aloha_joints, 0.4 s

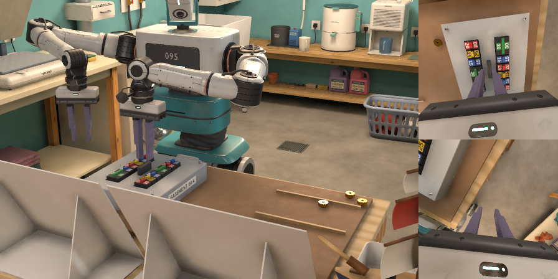R joints 114 58 -112 128 -81 81 -139, 353 -228 112, 0 0 -100, 44 -90 0, 36. L joints 88 25 -80 102 -90 99 80, 424 68 127, 0 0 -100, 4 -100 0, 22. Torso joints 342. Base. Camera 1746 979 749, -83 -44 -34, -46 89 -1
[1.529, 0.432, -1.399, 1.786, -1.575, 1.729, 1.392, 0.17, 1.989, 1.011, -1.956, 2.230, -1.410, 1.416, -2.431, 0.28, 0.342, 0.000, 0.000, 0.000]

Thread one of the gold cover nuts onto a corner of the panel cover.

[1.529, 0.590, -1.380, 1.719, -1.582, 1.740, 1.772, 0.33, 1.989, 1.011, -1.956, 2.230, -1.410, 1.416, -2.431, 0.28, 0.342, 0.000, 0.000, 0.000]
